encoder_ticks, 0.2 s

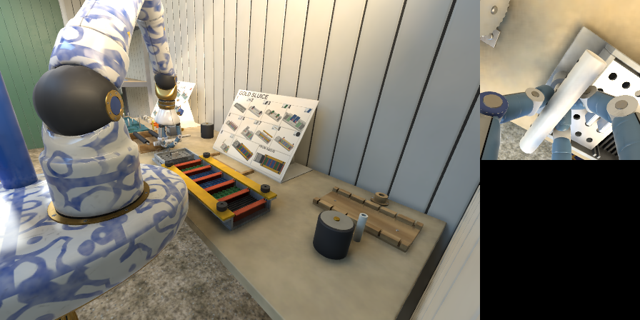R joints -49 37 5 103 2 36 139, 342 395 61, -1 10 -99, 3 -99 -10, 7, tips 0 -14 145, 8 7 143, -7 7 143. Torso joints 579. Base. Camera 28 -426 348, 60 71 -38, 77 -63 4
1491,2471,2100,3221,2071,2453,3628,7,0,-14,145,8,7,143,-7,7,143,579,0,0,2048

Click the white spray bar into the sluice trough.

1490,2480,2100,3220,2071,2447,3628,0,0,1,137,-9,-5,131,8,-3,133,578,0,0,2048
